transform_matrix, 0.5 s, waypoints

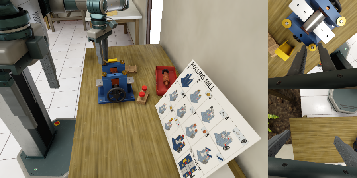R 368 -477 1139, 0 0 -100, 0 100 0, 128. L 426 -3 990, 0 0 -100, -44 -90 0, 32. Base. Camera 593 -789 1424, -1 79 -62, 100 2 0
right matrix: -1.000 -0.001 -0.002 0.368 -0.001 1.000 0.002 -0.477 0.002 0.002 -1.000 1.139; gripper: 0.128
left matrix: 0.896 -0.445 -0.005 0.426 -0.445 -0.896 0.000 -0.003 -0.004 0.002 -1.000 0.990; gripper: 0.032
base: 0.000 0.000 0.000

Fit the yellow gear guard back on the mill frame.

right matrix: -1.000 -0.001 -0.002 0.368 -0.001 1.000 0.003 -0.477 0.002 0.003 -1.000 1.139
left matrix: 0.853 0.521 -0.002 0.437 0.521 -0.853 -0.002 0.056 -0.003 0.000 -1.000 1.012; gripper: 0.072
